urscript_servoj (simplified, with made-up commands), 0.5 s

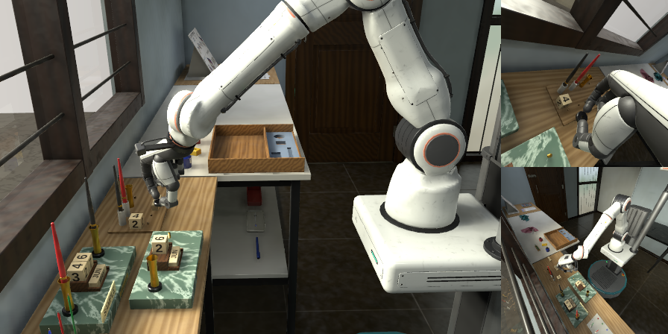R joints -1 22 111 134 -44 -69, 659 -95 80, 2 -3 -100, 58 -81 4, 9, tips 25 45 154, 25 86 156, 9 64 89, -14 60 80, -31 60 72. Torso joints 478. Base. Camera 458 903 592, -2 -92 -39, -100 2 -1
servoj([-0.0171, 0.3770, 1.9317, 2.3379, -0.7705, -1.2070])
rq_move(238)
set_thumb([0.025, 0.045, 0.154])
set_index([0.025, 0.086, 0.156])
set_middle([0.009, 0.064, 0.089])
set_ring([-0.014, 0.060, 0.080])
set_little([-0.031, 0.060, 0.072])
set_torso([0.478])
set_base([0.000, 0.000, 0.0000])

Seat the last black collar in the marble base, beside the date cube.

servoj([-0.1399, 0.3288, 2.0567, 2.2545, -0.7041, -1.1565])
rq_move(255)
set_thumb([0.026, 0.052, 0.151])
set_index([0.026, 0.080, 0.153])
set_ring([-0.014, 0.060, 0.079])
set_little([-0.030, 0.059, 0.072])
set_base([0.000, 0.000, 0.0001])
